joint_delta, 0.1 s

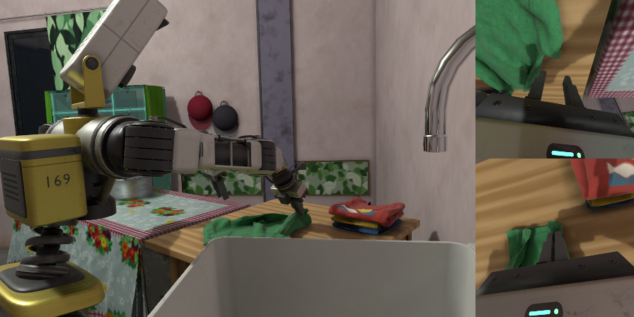R joints 81 3 -98 38 -115 51 47, 707 -77 58, 58 0 -82, -1 -100 0, 3. L joints 77 35 -77 89 66 -80 35, 559 144 114, 34 -8 -94, 31 95 2, 34. Torso joints 307. Base. Camera -337 -827 400, 71 70 -12, 70 -71 -5

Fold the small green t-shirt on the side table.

R489486499476501491492497 L505512497513516478470500 B500500500
